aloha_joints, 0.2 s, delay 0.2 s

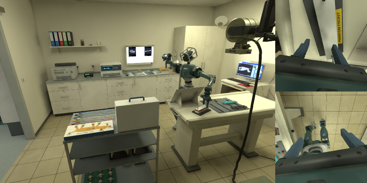R joints 143 41 -102 112 -45 98 -111, 319 -149 429, 0 0 -100, 0 -100 0, 110. L joints 81 82 -96 56 97 -77 -44, 368 681 102, 0 0 -100, -30 -95 0, 65. Torso joints 462. Base. Camera 1842 1771 876, -42 -84 -34, -89 45 -1
[1.413, 1.427, -1.674, 0.981, 1.698, -1.338, -0.767, 0.59, 2.491, 0.724, -1.777, 1.948, -0.788, 1.716, -1.932, 1.00, 0.462, 0.000, 0.000, 0.000]

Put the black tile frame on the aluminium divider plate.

[1.400, 1.391, -1.661, 0.892, 1.715, -1.347, -0.975, 0.59, 2.491, 0.724, -1.777, 1.949, -0.787, 1.716, -1.932, 1.00, 0.462, 0.000, 0.000, 0.000]
